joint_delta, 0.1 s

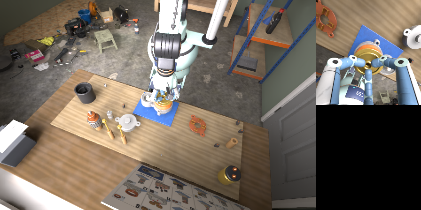R joints -14 16 118 -1 36 104, 391 104 914, 1 3 -100, 1 -100 -3, 17, tips 0 -17 132, 14 8 132, -15 9 133. Torso joints 251. Base. Camera 782 206 1438, -54 -17 -82, -36 93 4

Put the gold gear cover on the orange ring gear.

R501501502502494498485t500509495i489493492m512492491
